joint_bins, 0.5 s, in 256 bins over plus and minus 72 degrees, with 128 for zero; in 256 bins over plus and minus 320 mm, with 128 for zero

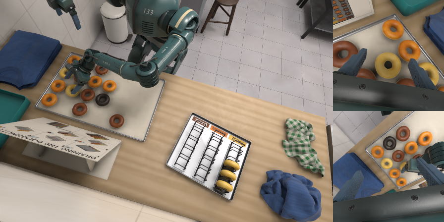R joints 139 42 -108 105 -52 97 -121, 377 -176 1107, 0 0 -100, 0 100 0, 110. L joints 92 10 -105 94 44 -57 -97, 548 -87 872, 66 -30 -69, -38 -92 4, 86. Torso joints 310. Base. Camera 701 555 1738, -37 -19 -91, -62 78 9

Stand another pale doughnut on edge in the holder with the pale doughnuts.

128 128 128 128 128 128 128 255 125 124 125 122 125 131 126 200 128 128 128 128
